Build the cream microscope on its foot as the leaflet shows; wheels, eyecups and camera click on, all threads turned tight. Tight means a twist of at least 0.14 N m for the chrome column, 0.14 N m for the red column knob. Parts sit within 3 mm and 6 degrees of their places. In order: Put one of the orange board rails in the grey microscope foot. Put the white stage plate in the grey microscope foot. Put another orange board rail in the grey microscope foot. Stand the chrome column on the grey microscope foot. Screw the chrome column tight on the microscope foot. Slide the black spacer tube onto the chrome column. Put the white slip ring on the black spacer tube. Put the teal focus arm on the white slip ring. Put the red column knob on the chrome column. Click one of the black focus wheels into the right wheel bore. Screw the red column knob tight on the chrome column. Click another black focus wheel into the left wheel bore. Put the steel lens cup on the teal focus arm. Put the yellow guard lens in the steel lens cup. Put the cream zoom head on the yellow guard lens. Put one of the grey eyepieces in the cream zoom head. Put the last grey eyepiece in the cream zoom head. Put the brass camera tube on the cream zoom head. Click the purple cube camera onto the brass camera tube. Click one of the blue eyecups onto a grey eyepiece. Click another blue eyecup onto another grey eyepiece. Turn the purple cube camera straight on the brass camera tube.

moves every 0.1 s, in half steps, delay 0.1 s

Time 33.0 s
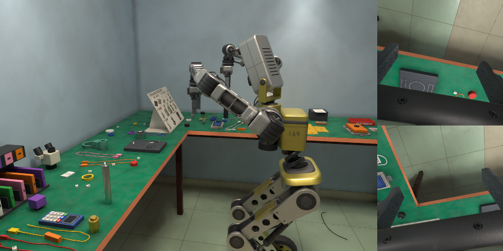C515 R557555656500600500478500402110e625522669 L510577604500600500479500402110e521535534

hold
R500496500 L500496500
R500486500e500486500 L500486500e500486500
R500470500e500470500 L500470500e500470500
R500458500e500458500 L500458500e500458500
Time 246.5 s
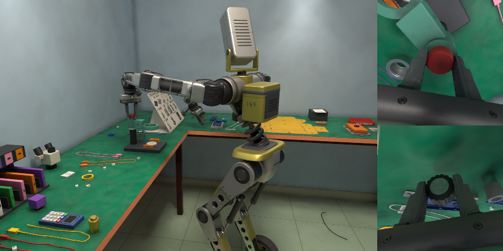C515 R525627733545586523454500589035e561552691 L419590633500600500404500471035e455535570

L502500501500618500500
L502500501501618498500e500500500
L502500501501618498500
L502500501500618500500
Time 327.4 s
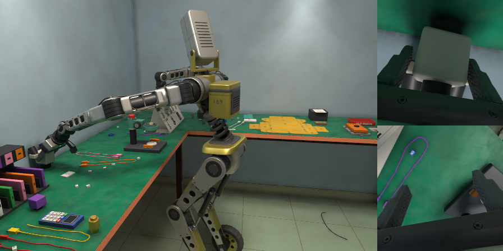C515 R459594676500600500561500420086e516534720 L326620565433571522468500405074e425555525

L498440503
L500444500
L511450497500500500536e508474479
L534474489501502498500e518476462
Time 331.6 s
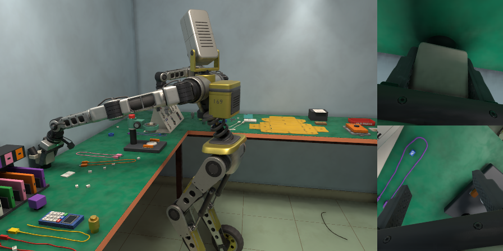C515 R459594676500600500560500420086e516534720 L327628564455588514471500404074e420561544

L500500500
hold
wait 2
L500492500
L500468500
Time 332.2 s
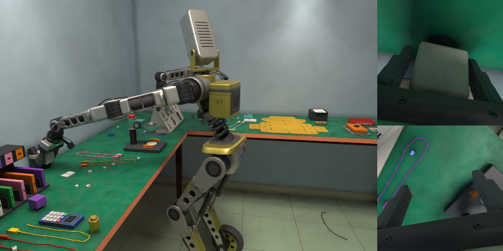C515 R459594676500600500560500420086e516534720 L327628564455588514471500404074e420561544

L500446500e498460471
L500436500
L503436499
L503436499
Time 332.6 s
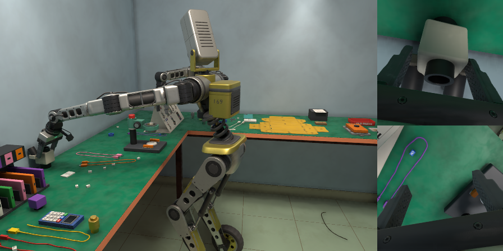C515 R459594676500600500560500420086e516534720 L327615564455588513471500404074e420553538

L511440497500500500536
L534454494502500501500
L554466490502498504500
L564474489
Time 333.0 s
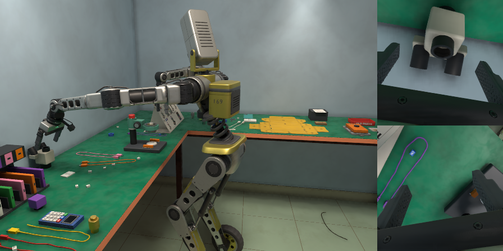C515 R459594676500600500561500420086e516534720 L333605563453587514472500404110e424546525

L566478490501500503500e537476429
L551486492501500503500
L524494498
L506500501501500498500
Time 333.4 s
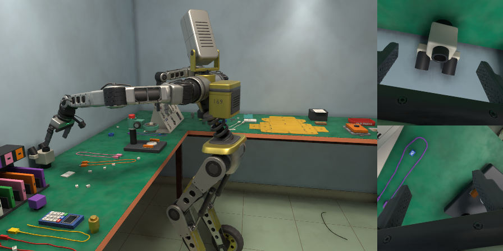C515 R459594676500600500560500420086e516534720 L344601561451586514472500404110e430543514

hold
hold
L466502506500500500464
L434506510
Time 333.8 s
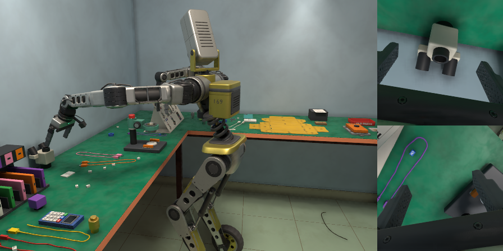C515 R459593676500600500561500420086e516534720 L341601561452586514472500404098e428543517

L425514514
L436522511
L460534509
L482546503
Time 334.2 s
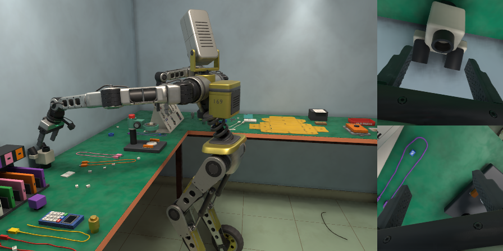C515 R459594676500600500560500420086e516534720 L328606564452587514472501404074e421548532

L494550499
L497552501
L499552502
L500550500
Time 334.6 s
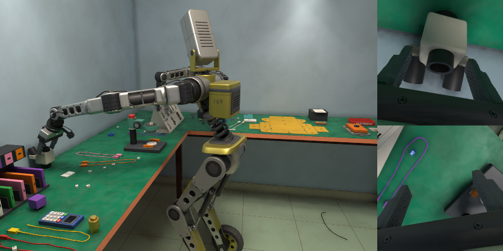C515 R459594676500600500561500420086e516534720 L327617564452587514472500404074e421553535

L501540498
L501528498
L499514502
hold
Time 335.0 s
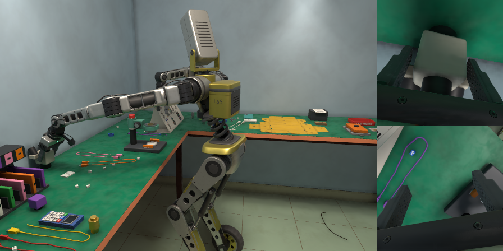C515 R459594676500600500560500420086e516534720 L327624564452586514472500404074e421557537

hold
L501498498500500500460
L501500498500500500460
L500500500500500500460
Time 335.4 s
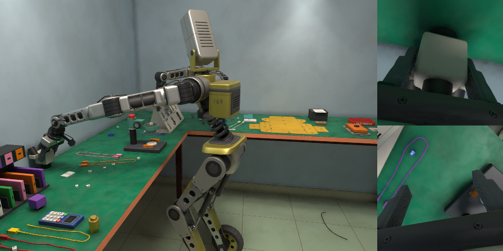C515 R459594676500600500560500420086e516534720 L327624564452586514472500404057e421557537

L500500500500500500490
L500500500500500500490
L500500500500500500490
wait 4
R501460505503502499524 L500476500
R507424516503508499500 L500456500e499470486
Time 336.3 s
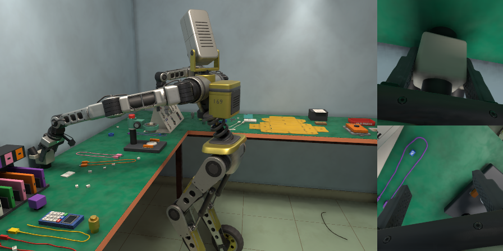C515 R459591676500600501560500420094e516533720 L328623564453587514472500404058e421556536

R523426548505520503500 L497454501
R541452586509534505500e574482520 L500474500
R549476611512546507500e591494522
R552488618516552509500
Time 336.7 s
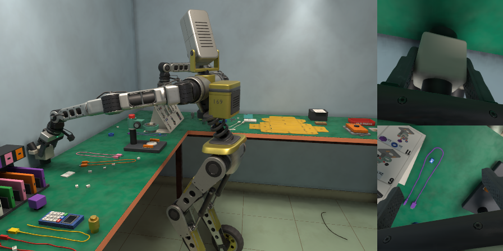C515 R466579692497600507540507409110e530529724 L328618564453587514472500404058e421553535

R554496619516552509500
R553498621513548510500
R553500621512546511500
R554500619513546514500
